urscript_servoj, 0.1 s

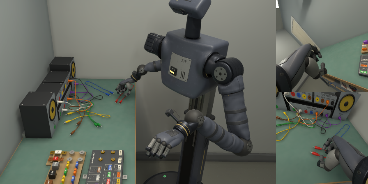R joints -66 -3 49 121 64 -30 11, 99 -483 42, 35 20 -91, 50 -87 0, 10, tips 17 29 106, 17 64 108, 7 43 74, -10 40 66, -22 39 60. L joints 2 27 -2 134 8 -62 23, 528 259 264, 58 0 -82, -82 0 -58, 9, tips 18 -30 106, 18 -65 108, 7 -43 74, -10 -40 66, -21 -39 59. Torso joints 833. Base. Camera 1036 760 929, -57 -66 -48, -76 64 2
servoj([-1.1594, -0.0468, 0.8503, 2.1083, 1.1175, -0.5203, 0.1843]) # right
rq_move(229) # right
set_thumb([0.017, 0.029, 0.106]) # right
set_index([0.017, 0.064, 0.108]) # right
set_middle([0.007, 0.043, 0.074]) # right
set_ring([-0.010, 0.040, 0.066]) # right
set_little([-0.022, 0.039, 0.060]) # right
servoj([0.0363, 0.4768, -0.0424, 2.3417, 0.1323, -1.0851, 0.4047]) # left
rq_move(230) # left
set_thumb([0.018, -0.030, 0.106]) # left
set_index([0.018, -0.065, 0.108]) # left
set_middle([0.007, -0.043, 0.074]) # left
set_ring([-0.010, -0.040, 0.066]) # left
set_little([-0.021, -0.039, 0.059]) # left
set_torso([0.833])
set_base([0.000, 0.000, 0.0000])

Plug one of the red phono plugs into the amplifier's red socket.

servoj([-1.1491, -0.0421, 0.8341, 2.0913, 1.1335, -0.5068, 0.1703]) # right
set_middle([0.006, 0.044, 0.074]) # right
servoj([0.0374, 0.4765, -0.0430, 2.3408, 0.1323, -1.0855, 0.4046]) # left
set_index([0.017, -0.064, 0.107]) # left
set_middle([0.007, -0.044, 0.074]) # left
set_base([0.000, 0.000, 0.0006])
